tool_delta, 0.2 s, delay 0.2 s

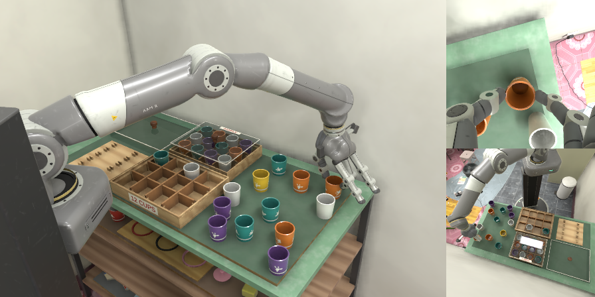R 310 757 1032, 12 99 7, 56 -1 -83, 48, tips 0 -37 176, 30 127 155, 0 34 178, -30 126 155. Base. Camera 835, -2 52 85, 100 5 0

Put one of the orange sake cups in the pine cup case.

R499497485500500499485t500507498i500501499m500490497r500500500 B500500500
